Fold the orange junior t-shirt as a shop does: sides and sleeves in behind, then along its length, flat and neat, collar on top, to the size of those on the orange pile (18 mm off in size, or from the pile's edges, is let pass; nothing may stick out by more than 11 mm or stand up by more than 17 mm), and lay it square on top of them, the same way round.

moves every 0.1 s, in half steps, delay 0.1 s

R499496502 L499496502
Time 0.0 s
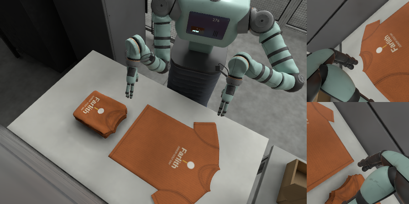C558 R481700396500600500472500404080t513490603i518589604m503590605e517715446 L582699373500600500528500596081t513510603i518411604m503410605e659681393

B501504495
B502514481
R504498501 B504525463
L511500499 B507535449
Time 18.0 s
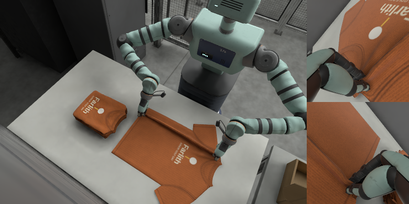C558 R492753389500600500447500415000t512529605i518541605m503543606e466699473 L582753332500600500553500585000t513469605i518457606m504458605e669696354

R495470494 L498470493
R495466494 L498466493
R493464494 L496464493
R494462492 L494462492
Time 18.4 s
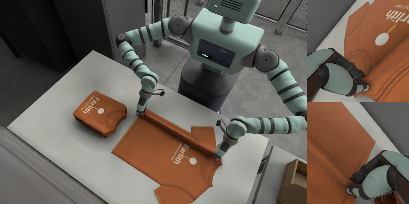C558 R491746387500600500447500415000t512529605i518541605m503543606e465695472 L582746330500600500553500585000t513469605i518457606m504458605e669692353

R494462492 L494462492
R494464492500502500500 L497462491
R494464492 L496464493
R493466494 L496466493
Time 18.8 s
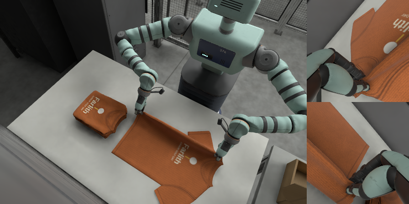C558 R489739385500600500447500415000t512529605i518541605m503543606e465692471 L580739328500600500553500585000t513469605i518457606m504458605e668689352

R495468494 L498470493
R497472495 L497472495
R497478497 L497478497
R498486499 L498486499
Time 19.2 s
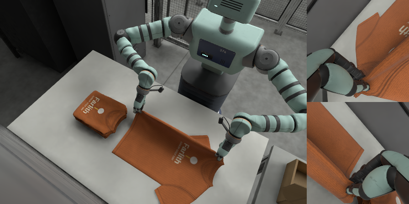C558 R488733384500600500447500415000t512529605i518541605m503543606e465689470 L579733326500600500553500585000t513469605i518457606m504458605e667686351

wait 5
R499498502
hold
R501498502
R501498502
hold
hold
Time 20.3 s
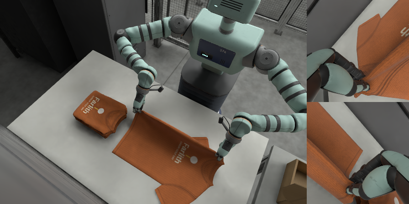C558 R488733383500600500447500415000t512529605i518541605m503543606e464688470 L579732326500600500553500585000t513469605i518457606m504458605e667685351

R498492499 L499492498
R494486492 L497486491
R491480487 L491480487
R490476485 L490478485
R489474482 L489474480498500499500
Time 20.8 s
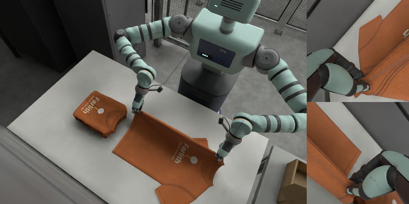C558 R487730382500600500447500415000t512529605i518541605m503543606e465687468 L578730324500600500553500585000t513469605i518457606m504458605e666685351

R488472478 L488470478
R486470477 L486468477
R486468477 L484468476
R484468476498498501500 L485466475
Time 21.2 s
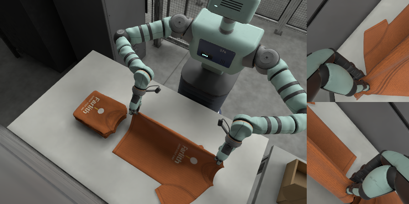C558 R484725376500600500447500415000t512529605i518541605m503543606e465685465 L575725319500600500553500585000t513469605i518457606m504458605e662683349

R485466475 L485466475
R486466475 L484466476
R486466475500500500500 L486468475
R484468476 L486470475
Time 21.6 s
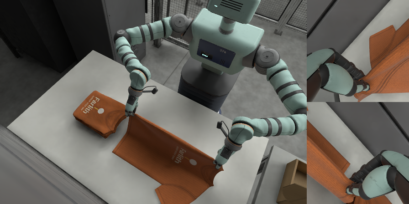C558 R480718371500600500447500415000t512529605i518541605m503543606e466682461 L571718313500600500553500585000t513469605i518457606m504458605e657681348

R486468477 L486468477
R487470480 L487470480
R489474482 L489472482498500499500
R490476485 L490476485
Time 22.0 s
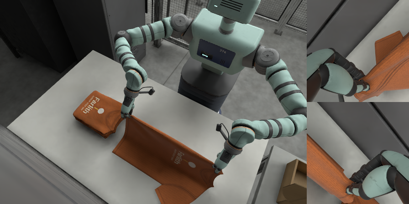C558 R476712365500600500447500415000t512529605i518541605m503543606e468680456 L568712307500600500553500585000t513469605i518457606m504458605e652679347

R491478487 L491478487
R496484493 L494486492500500500500
Ri496473483 L499492498
R501496502
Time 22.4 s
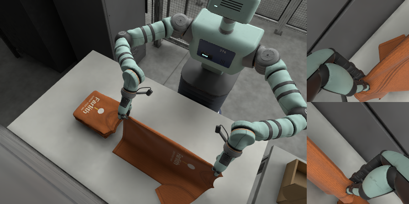C558 R474708362500600500447500415000t512529605i518541605m503543606e469678453 L566708304501600500553500585000t513469605i518457606m504458605e648677346

hold
hold
hold
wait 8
R504502507 L504502507
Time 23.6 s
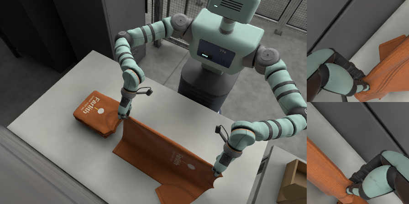C558 R474708362500600500447500415000t512529605i518541605m503543606e469678453 L566708304500600500553500585000t513469605i518457606m504458605e648677346

R507508512498500501500 L509508513498500501500
R510510515495500503500 L510510515497500503500
R511512518 L511510518497500503500
R511514520497500503500 L511512520495500503500
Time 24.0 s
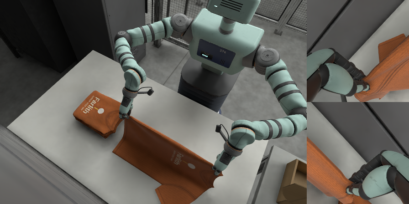C558 R476711364499600498447497415000t512529605i518541605m503543606e468680456 L567711306499600498553502585000t513469605i518457606m504458605e652679347

R511514520495500503500 L511514520495500503500
R511516520495500503500 L513516520497500503500
R513516520495498503500 L513514520495500503500
R514516523494498505500 L514514523493500504500
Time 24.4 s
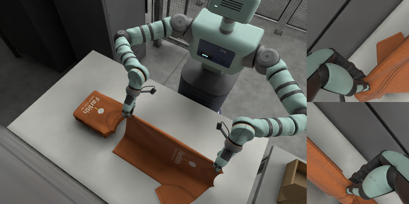C558 R478714367497600495447494415000t512529605i518541605m503543606e466682460 L569714309497600495553506585000t513469605i518457606m504458605e656680347

R514514525493500504500 L514516525493500504500
R514516525493500504500 L514516523493500504500
R514518523493500504500 L514518523493500504500
R514516523492500506500 L516518524492500506500
